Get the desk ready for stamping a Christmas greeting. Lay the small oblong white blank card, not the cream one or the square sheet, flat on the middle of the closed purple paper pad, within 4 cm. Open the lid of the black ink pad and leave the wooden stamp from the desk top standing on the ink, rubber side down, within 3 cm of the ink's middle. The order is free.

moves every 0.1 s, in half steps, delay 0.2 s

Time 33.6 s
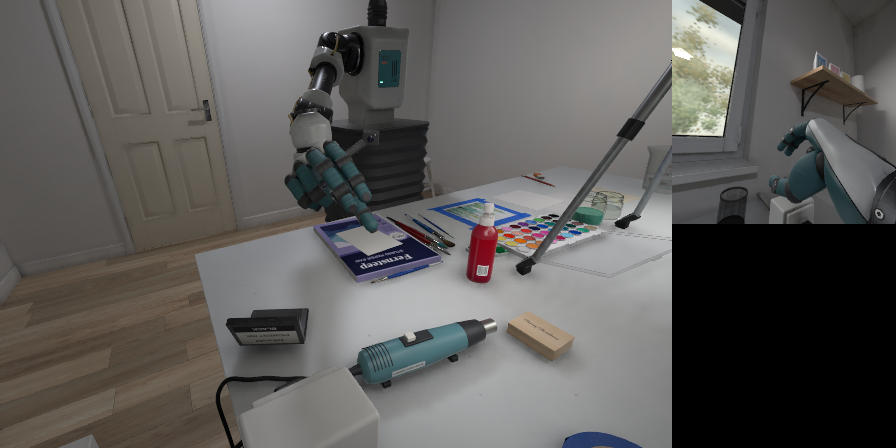C523 R507531325545541421469424443037t515521624i524572625m507573625r490541566l479539559e483520457

R604470520512458506500
R596478526517462507500
R587482527521464509500
R577488529525468512500
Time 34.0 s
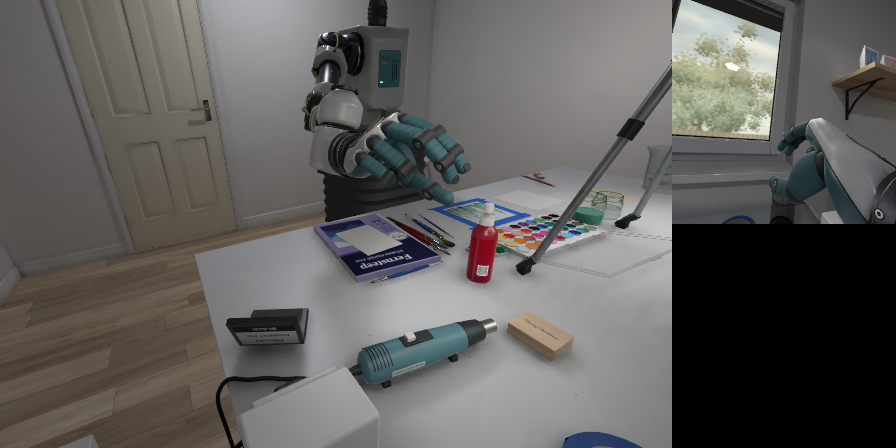C523 R529526328565547440490427433037t515521624i524572625m507573625r490541566l479539559e492516453

R564488528526474513500
R555492530525478514500
R547492528525484514500
R536494526524488513500
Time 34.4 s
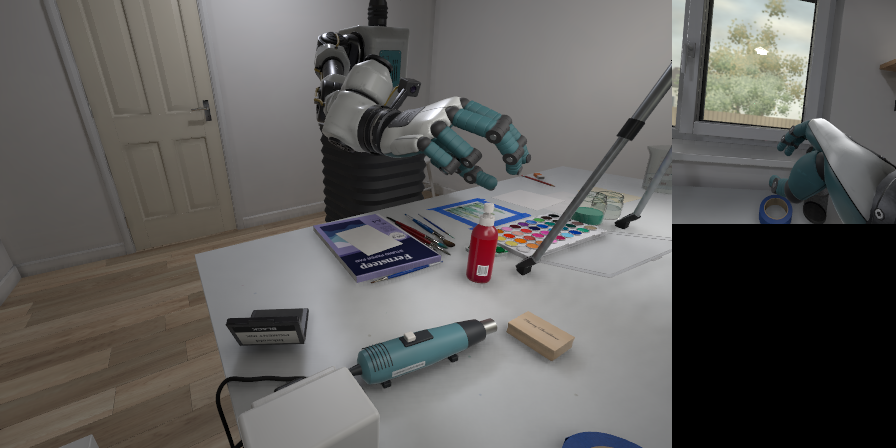C523 R544525333571560463511439421037t515521624i524572625m507573625r490541566l479539559e500510450

R526494523521490512500
R521494519517492510500
R514494517513496508500
R509494513509498506500
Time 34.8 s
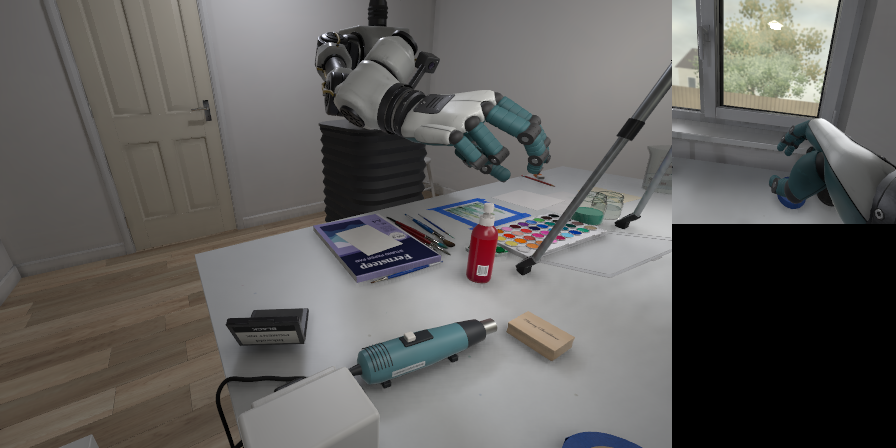C523 R551525338568571480523454414037t515521624i524572625m507573625r490541566l479539559e505505448

hold
hold
hold
hold
